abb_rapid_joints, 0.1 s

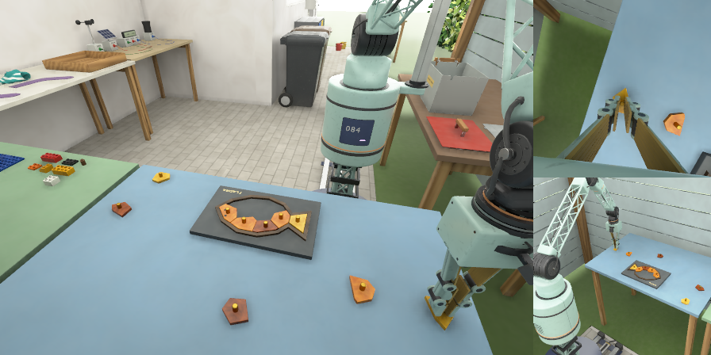R joints -12 54 93 0 33 0, 858 170 35, 0 0 -100, 21 -98 0, 11. Torso joints 167. Base. Camera 1227 -91 546, -79 -22 -58, -26 97 -1
MoveAbsJ [-11.6,53.9,92.9,-0.2,33.4,-0.2], vmax, fine, tool0;
g_MoveTo 10.8;
Set_torso [167.5];
Set_base [0.0,0.0,0.0];

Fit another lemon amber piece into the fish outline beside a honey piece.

MoveAbsJ [-11.6,53.7,92.9,-0.2,33.5,-0.2], vmax, fine, tool0;
g_MoveTo 7.1;
Set_base [-0.2,0.0,0.0];
